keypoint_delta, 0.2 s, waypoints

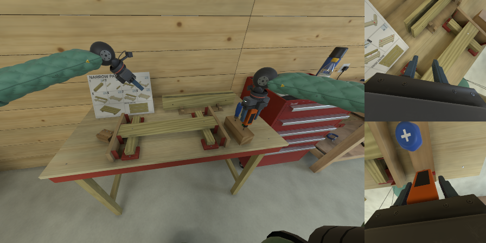R 352 396 508, 1 100 -4, 97 0 24, 66. L -235 277 636, 44 83 35, 63 0 -78, 37. Base. Head -9 39. Camera 552, 0 64 77, 100 0 0

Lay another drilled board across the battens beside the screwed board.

R500500500 L500500500 B500500500
